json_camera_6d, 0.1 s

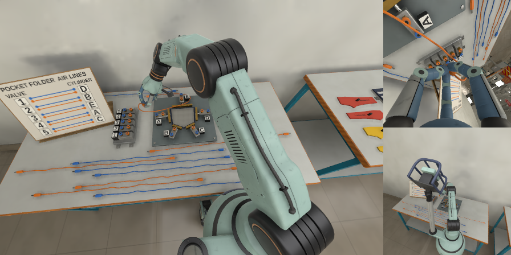R -226 -117 727, -47 66 58, -60 24 -76, 1, tips 0 -4 143, 10 3 145, -10 3 145. Base. Head -5 60. Camera 1551, 0 -50 -87
{"arm": {"position": [-0.226, -0.117, 0.727], "rotation": [0.644, 0.709, -0.285, -0.601, 0.239, -0.763], "gripper": 0.001, "thumb": [0.000, -0.004, 0.143], "index": [0.010, 0.003, 0.145], "middle": [-0.010, 0.003, 0.145]}, "base": [0.000, 0.000, 0.000], "head": [-0.087, 1.046]}

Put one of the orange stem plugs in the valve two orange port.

{"arm": {"position": [-0.279, -0.084, 0.728], "rotation": [0.641, 0.721, -0.265, -0.545, 0.184, -0.818], "gripper": 0.000, "thumb": [0.000, 0.004, 0.138], "index": [-0.009, -0.004, 0.133], "middle": [0.008, -0.005, 0.134]}, "base": [0.000, 0.000, 0.000], "head": [-0.087, 1.045]}
